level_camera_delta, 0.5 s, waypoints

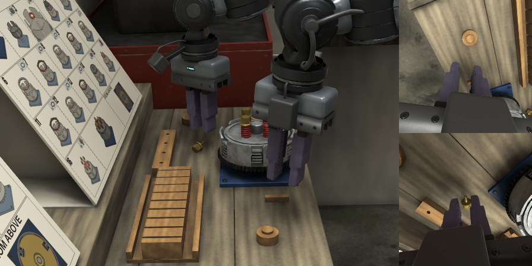R -14 418 1013, 0 100 0, 78 0 -63, 18. L 97 378 734, -10 99 1, -84 -9 53, 21. Base. Camera 468, -2 40 92, 100 5 0

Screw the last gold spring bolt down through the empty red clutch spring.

R504511502500509500497 L511493542512502536503 B500500500
